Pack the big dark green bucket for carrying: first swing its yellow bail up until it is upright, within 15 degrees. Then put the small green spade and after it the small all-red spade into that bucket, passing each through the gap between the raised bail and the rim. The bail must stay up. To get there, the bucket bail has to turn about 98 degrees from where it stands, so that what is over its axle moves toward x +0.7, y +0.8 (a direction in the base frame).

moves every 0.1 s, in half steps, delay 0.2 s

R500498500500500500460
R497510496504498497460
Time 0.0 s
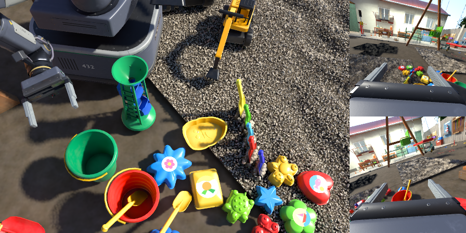C562 R423670338541507409410520461110e396595359 L534641471552507415415494448110e507560536

R492528489510494494460 L499498502
R484550482517488488500 L499498502
R481566475521484483460
R479570474525482481460
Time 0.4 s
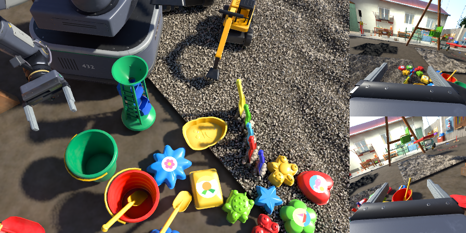C562 R421674337544510411412525459098e396596359 L534641471552507415415494448110e507560536

R478572476526482482500
R477570478528482482500
R478566481528482482500
R477564483527482480500
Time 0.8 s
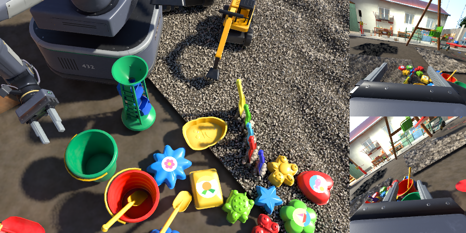C562 R417690331558519421423545454051e394604358 L534641471552507415415494448110e507560536

R476562484526482482500
R474558485526482482500
R475552488526482482500
R472552489529482481500
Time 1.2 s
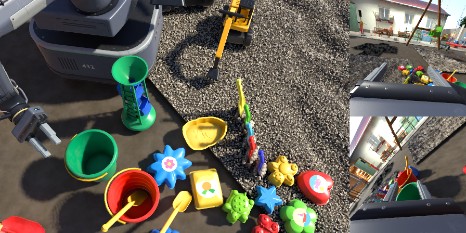C562 R412705327572524435438565455051e392615357 L534641471552507415415494448110e507560536

R470548488527482480500
R468542489526482482500
R467538491526484483500
R473530492520486485500
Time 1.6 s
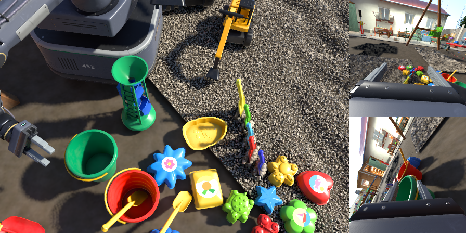C562 R406716325584524452456582463051e389629359 L534641471552507415415494448110e507560536

R480520495514490489500
R488510497510494494500
R495502497
R496500498
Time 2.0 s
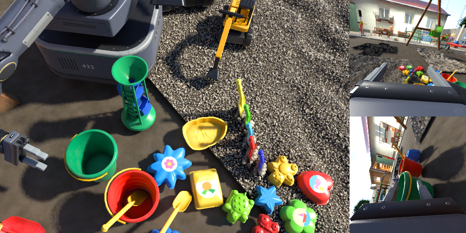C562 R400722323591521464467590472051e387645365 L534641471552507415415494448110e507560536

hold
R500498500
hold
hold
